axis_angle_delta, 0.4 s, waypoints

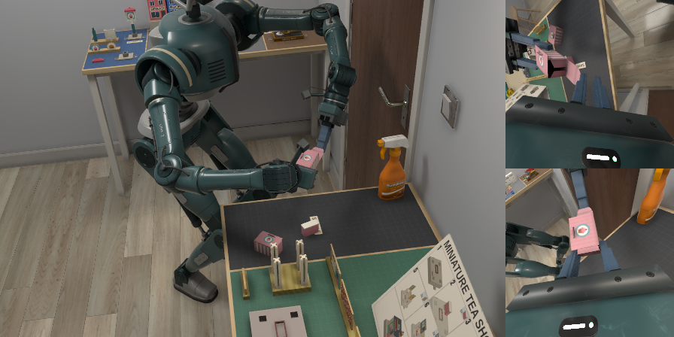R 506 -260 153, -6 86 -51, 100 3 -7, 36. L 502 -135 147, -5 -61 -79, -7 79 -61, 13. Base. Camera 1005 -1358 1060, -41 69 -59, 88 47 -6

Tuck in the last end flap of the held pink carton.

right position: 0.0 0.0 0.0; gripper: 3.4
left position: 0.2 -1.8 2.8; gripper: 1.3
